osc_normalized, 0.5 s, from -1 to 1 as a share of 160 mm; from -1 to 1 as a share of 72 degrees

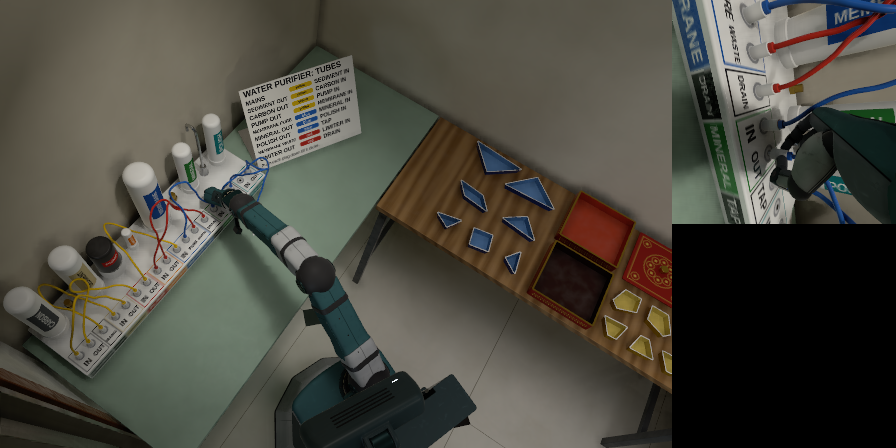R 808 47 67, 38 -42 -82, 74 67 0, 3, tips 17 34 107, 18 58 110, 6 45 63. Base. Camera -12 351 1580, 32 -33 -89, -56 -82 11

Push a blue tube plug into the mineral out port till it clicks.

[-0.011, 0.001, -0.011, 0.063, 0.053, -0.066, 1.00, 0.000, 0.000, 0.000, 0.000, 0.000, 0.000, 0.000, 0.000, 0.000, 0.000, 0.000, 0.000]
